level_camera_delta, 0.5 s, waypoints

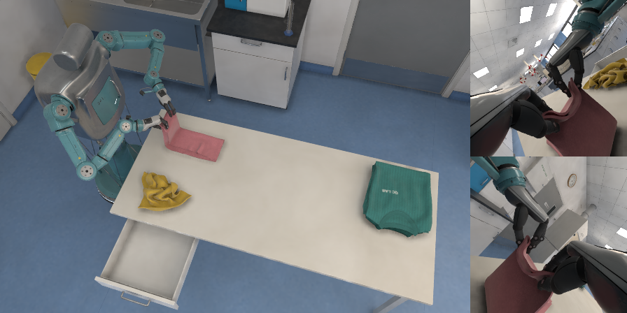R -424 1684 1219, 48 86 17, 81 -51 29, 1, tips 14 34 126, 21 51 125, 5 50 127. L -398 1683 1302, 30 86 -41, -51 51 69, 0, tips 16 -36 126, 21 -51 126, 2 -51 125. Base. Camera 2678, -3 85 52, 100 3 0

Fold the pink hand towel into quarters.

R502501498500500500499t505542480i498477488m500485491 L503502502500499500499t505460480i497526487m503511493 B570500500
